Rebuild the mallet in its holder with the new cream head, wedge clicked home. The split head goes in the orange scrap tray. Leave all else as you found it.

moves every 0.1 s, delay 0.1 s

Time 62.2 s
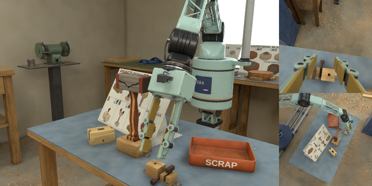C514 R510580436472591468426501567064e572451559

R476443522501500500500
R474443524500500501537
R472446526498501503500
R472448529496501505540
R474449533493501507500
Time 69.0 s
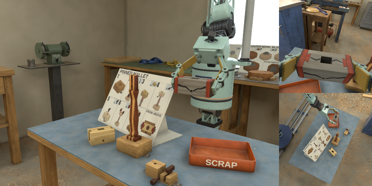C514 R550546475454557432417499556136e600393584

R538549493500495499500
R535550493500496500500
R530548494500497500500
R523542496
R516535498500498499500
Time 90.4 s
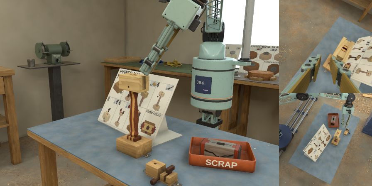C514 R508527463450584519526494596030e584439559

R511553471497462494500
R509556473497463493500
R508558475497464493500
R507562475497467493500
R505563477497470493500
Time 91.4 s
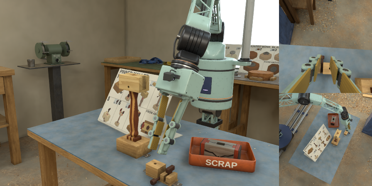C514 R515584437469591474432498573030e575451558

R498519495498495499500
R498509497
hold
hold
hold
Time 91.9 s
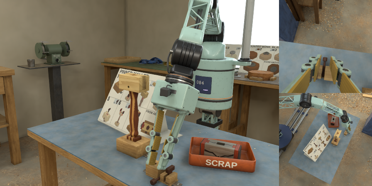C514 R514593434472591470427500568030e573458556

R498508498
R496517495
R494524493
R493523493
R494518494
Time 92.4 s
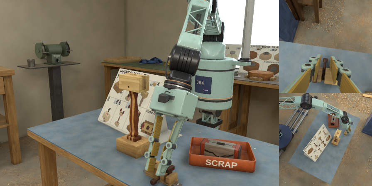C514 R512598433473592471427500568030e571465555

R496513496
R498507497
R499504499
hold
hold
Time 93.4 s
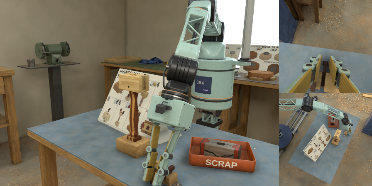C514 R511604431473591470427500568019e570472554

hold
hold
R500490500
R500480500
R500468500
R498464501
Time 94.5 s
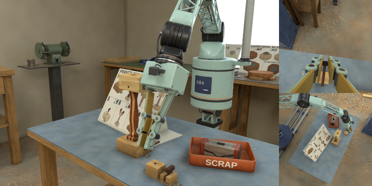C514 R504575437472591469426500568016e569450561

R467452531
R466454533
R465456535
R466459536
R468464536
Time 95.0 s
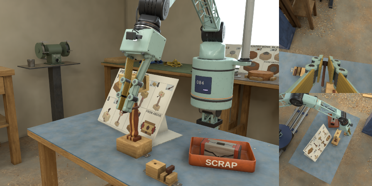C514 R487551454472591469426501568016e561427574

R472472533
R479480529
R488491522
R496497514
R500502507
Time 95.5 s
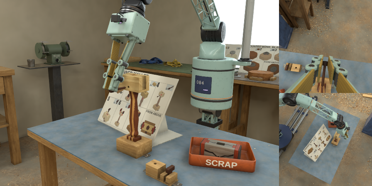C514 R476540468473591469426501568016e555414586

hold
hold
hold
R502500503501500499500
R505500505502500498500
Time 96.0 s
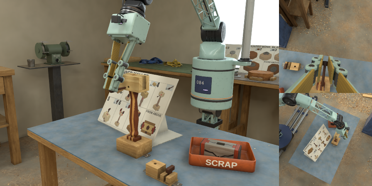C514 R476541469473591470427500568016e555413586

R506500506
R506500506
R505500506
R504500505501500499500
R504501504
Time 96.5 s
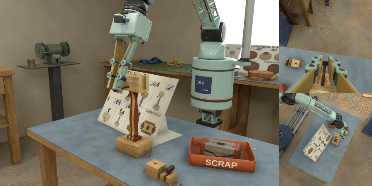C514 R479541472474592471427500568016e556411587

R504502505
hold
R501500501
hold
hold
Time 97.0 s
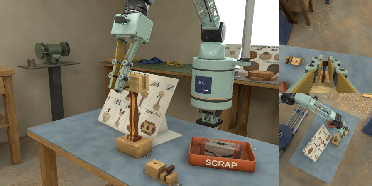C514 R481541474475593472427500568016e556410588

R505500505
R508500509501500500500
R508499509503500498500
R505500506506500494500
R503501503508500492500
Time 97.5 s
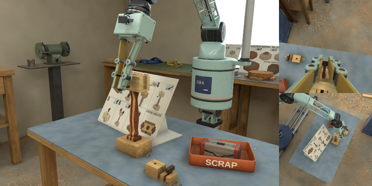C514 R483541477476594474427500568016e558407589

R503500503508500492500
R502500502508500493500
R502501502508500493500
R502502503508500493500
R502502503507500494500
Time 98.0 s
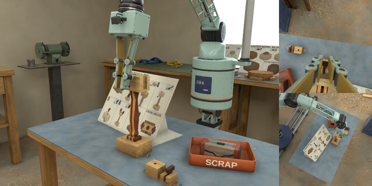C514 R485541478488599488427500568016e553417584

R502501503507500493500
R503501502507500493500
R503502503508500493500
R503501503508500493500
R504501504506500494500
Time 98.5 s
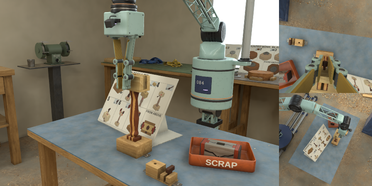C514 R486541480499600500427500568016e548431579

R505501505504500496500
R505500505502500498500
hold
R501500501
hold
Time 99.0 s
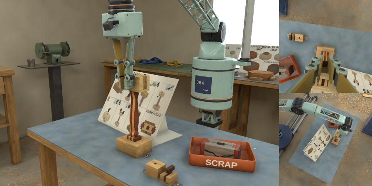C514 R488542481504600504427500568016e546439576

hold
R500500501500500500514
hold
hold
hold
hold
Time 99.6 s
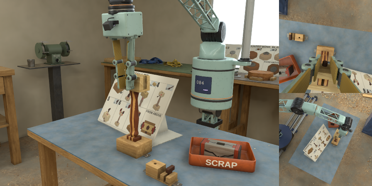C514 R488542482504600504427500568030e546439577

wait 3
R499490498
R498479497
R497469496
R498467496
R504470491499500501500
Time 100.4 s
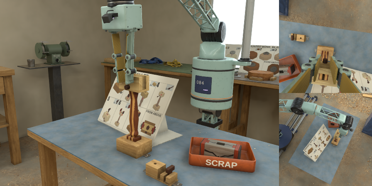C514 R487534481504600504427500568030e546439576

R513473485497500504496
R527480475493500507500
R538487468490500509495
R539501467488500511500
R535513470487500513500
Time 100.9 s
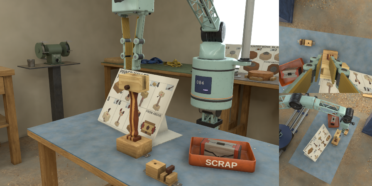C514 R496523471497600496427500568024e556427577

R531522474486500513500
R528526477485500513500
R524531480484499514500
R521534482484499514500
R519529486486499511500
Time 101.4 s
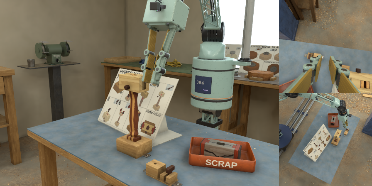C514 R510534458475593475427499568024e574409579

R514522490489500509500
R510519492491500507500
R509520492493500506500
R508519493494500505500
R508516494494500505500
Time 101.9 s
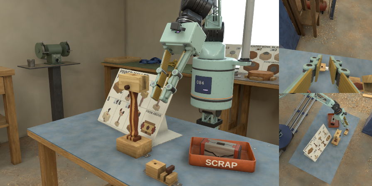C514 R517546452461582459427500568024e582408577

R507514495495499505500
R506516495495499504500
R505517495495500504500
R506518495495500504500
R507518493496500505500
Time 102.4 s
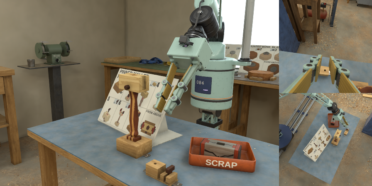C514 R520554449455575451427500568024e585412574

R507519493495500505500
R507522493495500505500
R507530491494500505500
R509537488493500506500
R511543488493500506500
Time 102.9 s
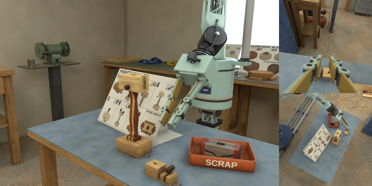C514 R524565446450567446426500568024e588421567

R509541489494500506500
R505533492495500504500
R502524495496500503500
R500513498
hold
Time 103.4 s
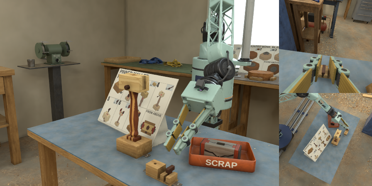C514 R528584441445558440427500568024e591438558

hold
R499499500
hold
hold
R498508498
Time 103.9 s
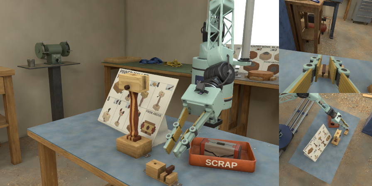C514 R527585440444557440427500568024e590440557

R497517497
R496524496
R497522497
R497517497
R498513498
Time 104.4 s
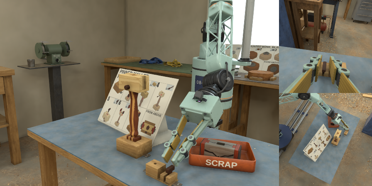C514 R526593439444558440427500568024e589447555

R499507499
R500503499
R500501500
hold
R500500500500500500476
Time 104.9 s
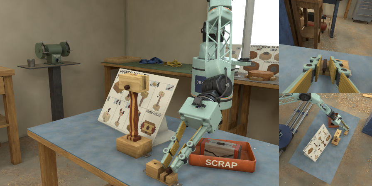C514 R525597438444557440427500568024e589451554

hold
hold
hold
hold
hold
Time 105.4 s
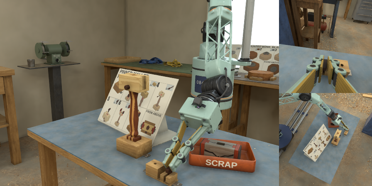C514 R525597438444557440427500568011e589451554

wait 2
R500491500
R500480500
R499468502
R498461504500501500500
R495452509
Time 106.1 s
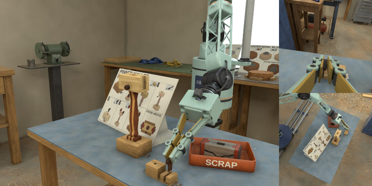C514 R525588439444557439426500568011e589445556

R493444514500500501500
R490440519499500501500
R489440521499501501500
R487441523499501502500
R486442524498501503500
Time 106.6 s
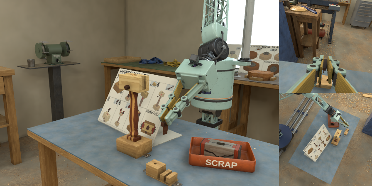C514 R521559447443554438426501568011e588421567

R485443526497501503500
R484444528497501503500
R482445532497501503500
R481448535497501503500
R479454539497500504500
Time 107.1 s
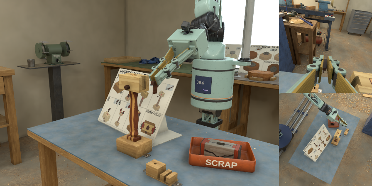C514 R514530462441548435426501567011e587398583

R477460543497500504500
R475472547
R473484548498501502500
R476499542
R481509533499501502500
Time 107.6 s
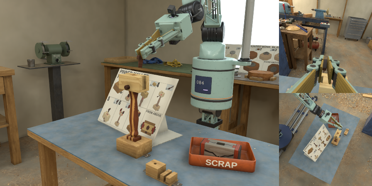C514 R502514485439542432426501567011e581382601

R488513521
R494512511
R497507504
R499503501500501500500
hold
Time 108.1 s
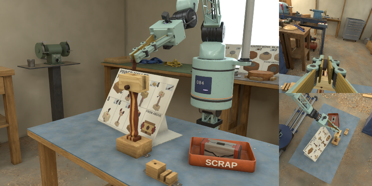C514 R498519492438541433426500567011e576382603

hold
R500503500
R499505500501500499500
R499507499
R499507499
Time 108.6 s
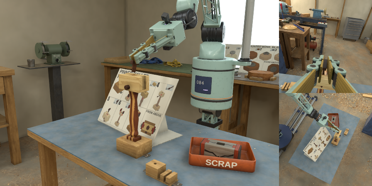C514 R498520492438541433426500568011e576383602

R500506500
R500504500
R502502501
R502501502
R500502501502501498500
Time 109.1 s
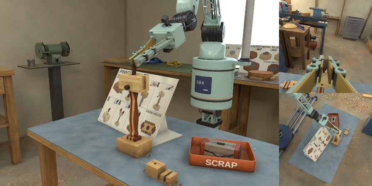C514 R498523492439542433426500568011e575384601

R498503499504501496500
hold
hold
hold
R500501500
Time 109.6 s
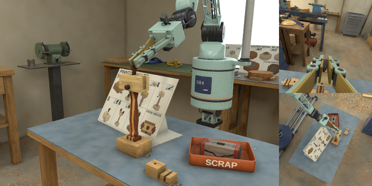C514 R498523492439546435427500568011e576383602

hold
R501501500
R501501500
hold
hold
R499501499502500498500
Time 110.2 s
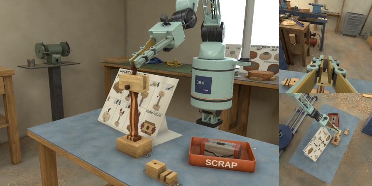C514 R498524492439546435427500568011e576384601

R498502498503500497500
R497503497504500496500
R498503497505499496500
R498503498505499495500
R498502498504500496500
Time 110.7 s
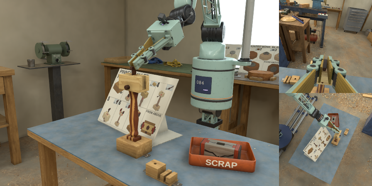C514 R497525491442552438427500568011e575383602

R498504498503500497500
R499506499502500498500
R500508500
R500508500
R500507500
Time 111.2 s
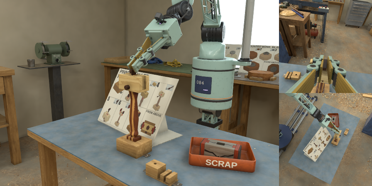C514 R496528491445558440427501568011e574383603

R500504500
hold
hold
R500500500500500500500
hold
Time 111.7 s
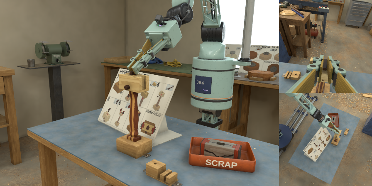C514 R496529491444557440427500568011e574384602

hold
hold
R500500500500500500515
hold
hold
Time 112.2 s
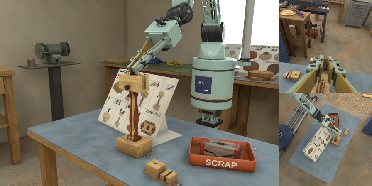C514 R496529491444557440427500568014e574384602

hold
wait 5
R500499500500500499500
hold
hold
hold
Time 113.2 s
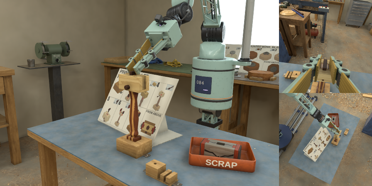C514 R496529491445558440427501568026e574384602

R501492501
R502483502
R505474503501501499500
R508473503501502498512
R519480499501504497500
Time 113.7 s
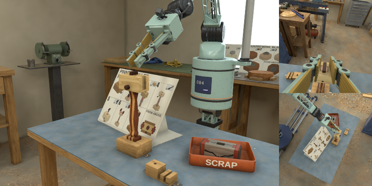C514 R497521491445558441427501569026e576380606

R531493495501506495522
R539507489502508494500
R543516488502510493500
R542521488502511492508
R537521489502511491500
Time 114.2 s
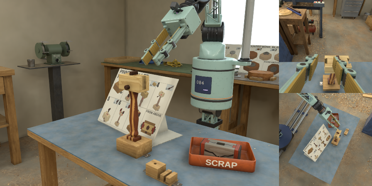C514 R515522488444565449437507577051e588377604

R532519491502511490500
R530519492502511490506
R529520492502512490500
R528519491502512490500
R528519491502512489506
